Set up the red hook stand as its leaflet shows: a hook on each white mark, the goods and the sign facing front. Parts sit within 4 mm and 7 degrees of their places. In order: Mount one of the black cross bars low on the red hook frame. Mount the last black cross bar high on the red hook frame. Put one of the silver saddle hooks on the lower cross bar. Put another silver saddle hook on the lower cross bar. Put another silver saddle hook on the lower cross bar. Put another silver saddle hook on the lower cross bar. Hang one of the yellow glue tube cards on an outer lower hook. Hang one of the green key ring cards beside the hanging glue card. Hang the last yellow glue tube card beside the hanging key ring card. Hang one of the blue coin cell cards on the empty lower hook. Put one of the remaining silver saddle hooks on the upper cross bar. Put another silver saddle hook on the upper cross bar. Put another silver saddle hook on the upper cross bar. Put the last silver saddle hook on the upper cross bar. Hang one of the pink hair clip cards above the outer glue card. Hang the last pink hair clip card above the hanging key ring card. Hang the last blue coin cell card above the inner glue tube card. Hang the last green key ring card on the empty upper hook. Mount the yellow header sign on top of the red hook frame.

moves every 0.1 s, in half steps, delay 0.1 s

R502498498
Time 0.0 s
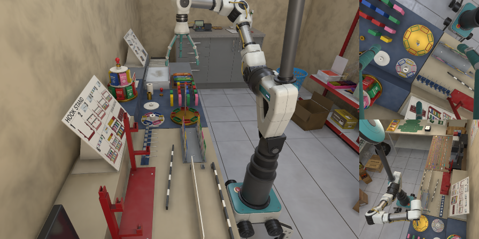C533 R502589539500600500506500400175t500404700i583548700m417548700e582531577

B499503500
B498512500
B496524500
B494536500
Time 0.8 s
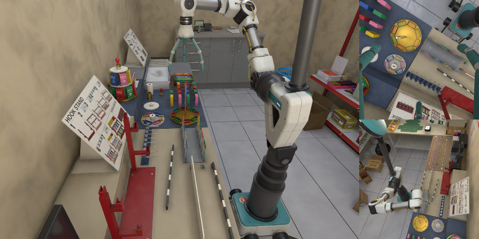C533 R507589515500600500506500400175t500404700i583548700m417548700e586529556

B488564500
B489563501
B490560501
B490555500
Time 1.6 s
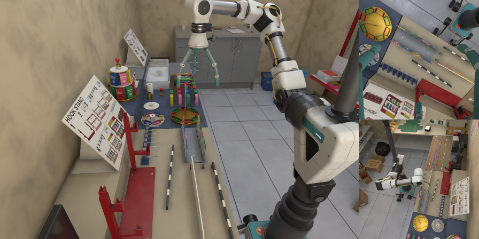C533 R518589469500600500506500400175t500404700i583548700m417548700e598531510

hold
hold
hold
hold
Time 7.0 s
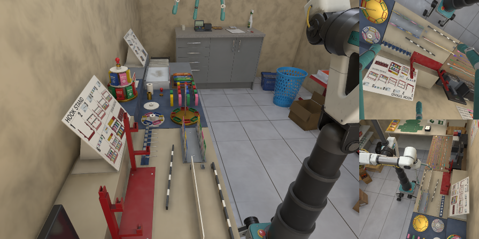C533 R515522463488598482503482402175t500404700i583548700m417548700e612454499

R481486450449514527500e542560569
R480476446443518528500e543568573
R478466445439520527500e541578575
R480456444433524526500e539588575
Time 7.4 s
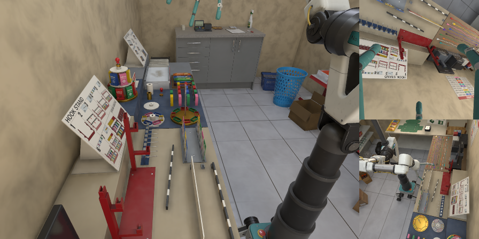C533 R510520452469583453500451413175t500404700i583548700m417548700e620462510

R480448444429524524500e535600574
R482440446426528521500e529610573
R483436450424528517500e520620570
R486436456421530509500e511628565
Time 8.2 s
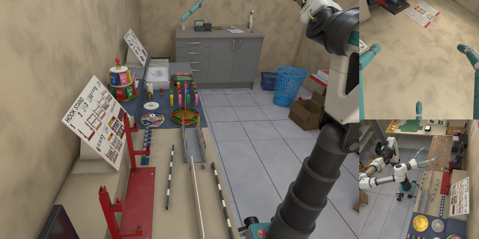C533 R500498435435514425490401490175t500404700i583548700m417548700e626499532

R429678514405524403500e452626519
R441720494412520393500e451614509
R463742467419518386500
R491756435426516379500
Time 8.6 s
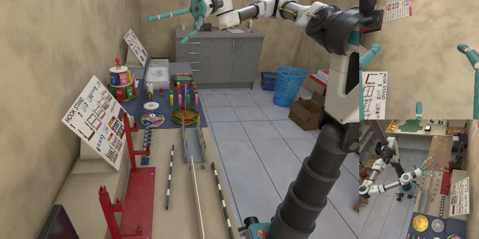C533 R490520438429508430449425542175t500404700i583548700m417548700e617522536

R510728416437518382500e437584487
R513640419456520403500
R499534439478522432500
R492460461493522454500
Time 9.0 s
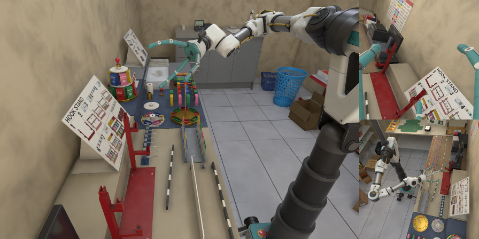C533 R487565427435528429427504569175t500404700i583548700m417548700e606539534

R487420482504522471500e458486490
R491414491509522478500e458476490
R489432495516520482500e452478487
R486466498528514482500e436484477
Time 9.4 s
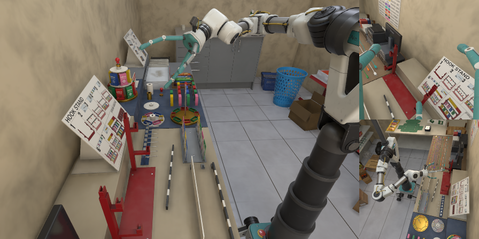C533 R485559422435540436439521576175t500404700i583548700m417548700e596539531

R481504497542502482500
R481532493554490482500
R488550490560478479500
R500558484564468479500
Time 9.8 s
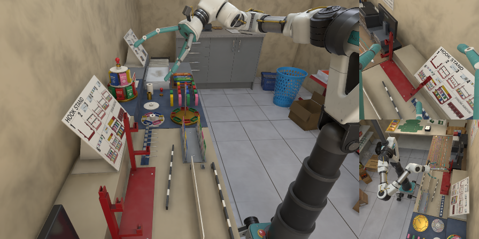C533 R482556423436558449445512583175t500404700i583548700m417548700e582538525

R510558482563458477500
R518556481559452475500
R523548480555450476500
R528538482549448477500
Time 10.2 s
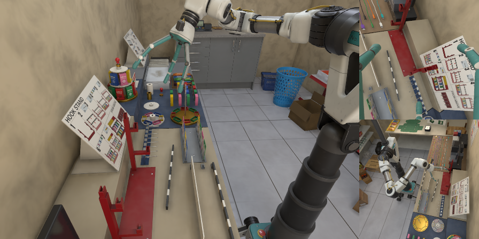C533 R483569421457584467426489567175t500404700i583548700m417548700e566536515

R530530484543450478500
R531520488539452476500
R531514490535456479500
R527506492530460482500
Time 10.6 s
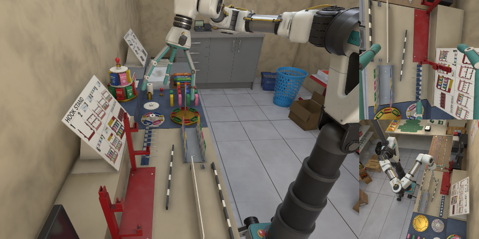C533 R490577420478596482408486536175t500404700i583548700m417548700e555533505

R525504494524466482500
R521498495520472485500
R518498497516478488500
R514498496513482492500
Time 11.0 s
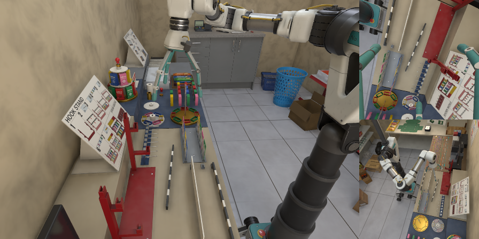C533 R495578420492600494401493513175t500404700i583548700m417548700e549530498

R510496497507488495500
hold
hold
hold
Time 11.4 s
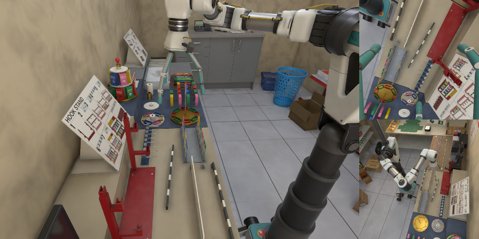C533 R496578420496600500400496504175t500404700i583548700m417548700e547529495

hold
hold
R506496497
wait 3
R500518498t500501500i499500500m501500500
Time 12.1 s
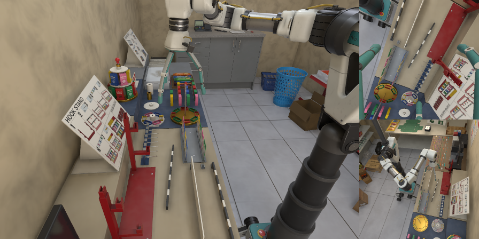C533 R497578420496600500400496504175t500404700i583548700m417548700e547529495

R498542498t500507500i494497500m506497500
R496576499t500512500i490494500m510494500
R493600497t500511500i490494500m510494500
R492620499t500511500i491494500m509494500e509552507
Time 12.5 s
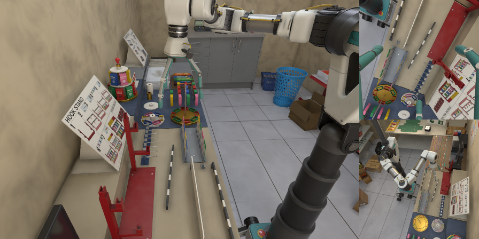C533 R496582420496600500400496504170t500409700i579546700m421546700e547532495

R490626499500500500500t500511500i490494500m510494500
R490630499t500511500i491495500m509495500
R490630497t500511500i490495500m510495500
R492630497t500511500i490495500m510495500
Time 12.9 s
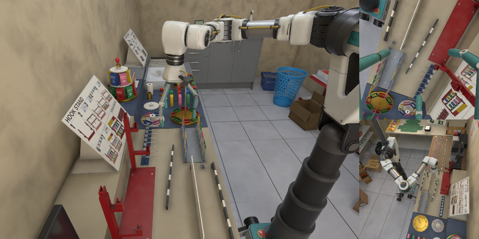C533 R494607420497600500400497504135t500426700i564537700m436537700e548542495

R490630499t500511500i490494500m510494500e509556493
R492630501t500511500i490494500m510494500e506554487
R490630501t500511500i490494500m510494500e506554485
R492628499500500502500t500511500i490494500m510494500e505556479
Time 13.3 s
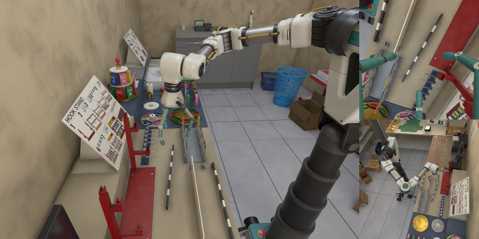C533 R492628420497600500400497504110t500439700i553531700m447531700e549552493

R492626499t500512500i490494500m510494500
R496612499t500512500i490494500m510494500
R500596498t500512500i490494500m510494500
R500578498500500502500t500512500i490494500m510494500
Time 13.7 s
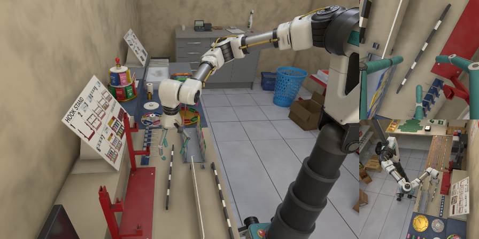C533 R490654421498600500400498504076t500456700i539522700m461522700e550562489

R500568498t500511500i489494500m511494500
R500564498t500505499i493496499m507496499
R498560500t500516496i480489495m520489495e502524484
R500556500t500501500i498499500m502499500e502520486
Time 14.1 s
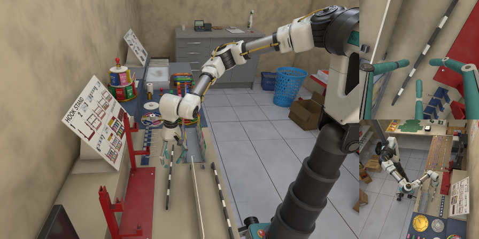C533 R490666421497600500400497504050t500470700i527516700m473516700e551569485

R500544498t500510498i489494497m511494497
R502528498t500493502i508504502m492504502
R502512498
hold
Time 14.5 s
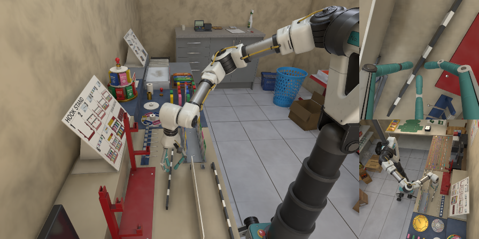C533 R489676421497600500400497504027t500479698i516510697m484510697e551572483

Rm497502501
hold
hold
R502512498
R502526498
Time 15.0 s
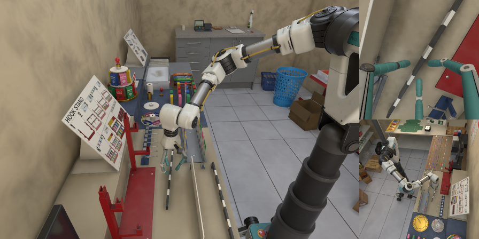C533 R489677421497600500400497504044t500472699i524514699m476514700e552572483

R504530497
R504522499
R506512499
hold
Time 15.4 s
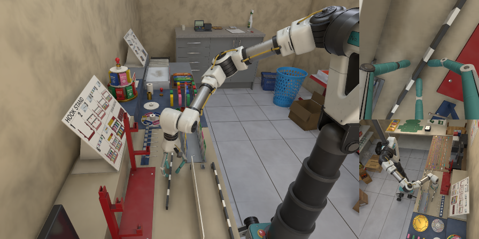C533 R489681421497600500400497504044t500471699i524514699m476514700e552574481

hold
hold
Rt500507501i493496501m507496500
hold
Rt500508500i493496500m507496500
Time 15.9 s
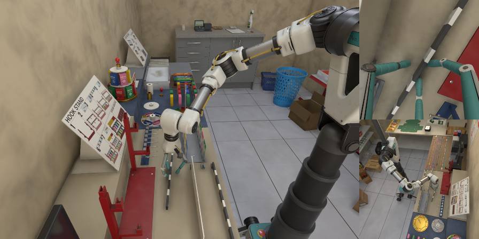C533 R490682421497600500400497504036t500475700i521512700m479512700e552575481

Rt500510499i494497499m504497500
Rt500510499i493496499
Rt500509499i496497499
Rt500509498i500499500
